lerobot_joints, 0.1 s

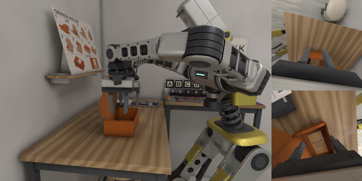R joints 112 37 -111 104 -74 79 -6, 434 -148 113, 0 0 -100, -93 38 0, 83. L joints 112 30 -107 84 -66 84 -55, 494 128 161, -2 -9 -100, 97 -26 0, 40. Torso joints 329. Base. Camera 505 743 349, -12 -98 -18, -99 12 1
{"right_j1.pos": 112.3, "right_j2.pos": 37.4, "right_j3.pos": -111.1, "right_j4.pos": 103.8, "right_j5.pos": -74.5, "right_j6.pos": 79.2, "right_j7.pos": -6.2, "right_grip.pos": 75, "left_j1.pos": 112.1, "left_j2.pos": 30.0, "left_j3.pos": -107.0, "left_j4.pos": 83.5, "left_j5.pos": -66.2, "left_j6.pos": 84.1, "left_j7.pos": -55.3, "left_grip.pos": 36, "t1.pos": 329.3, "forward.pos": 0.0, "left.pos": 0.0, "turn_left.pos": 0.0}

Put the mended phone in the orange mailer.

{"right_j1.pos": 115.8, "right_j2.pos": 47.6, "right_j3.pos": -113.8, "right_j4.pos": 111.7, "right_j5.pos": -75.5, "right_j6.pos": 80.1, "right_j7.pos": -2.2, "right_grip.pos": 73, "left_j1.pos": 112.1, "left_j2.pos": 30.0, "left_j3.pos": -107.0, "left_j4.pos": 83.5, "left_j5.pos": -66.2, "left_j6.pos": 84.0, "left_j7.pos": -55.3, "left_grip.pos": 36, "t1.pos": 329.6, "forward.pos": -0.1, "left.pos": 0.0, "turn_left.pos": 0.0}
